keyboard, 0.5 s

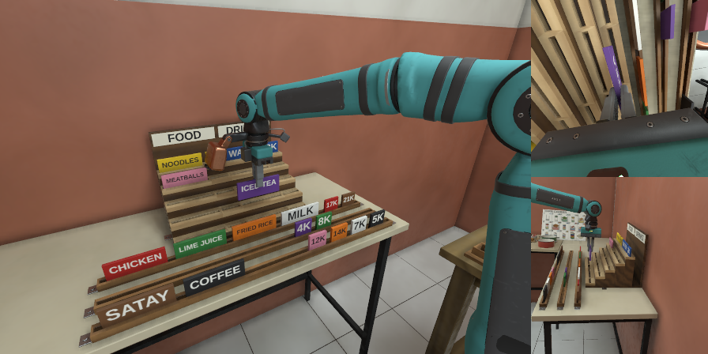R -29 328 715, 0 100 0, 45 -1 -89, 7. Base. Camera 463, -1 40 92, 100 2 0

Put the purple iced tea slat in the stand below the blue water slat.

> a24 r36 w98 x7
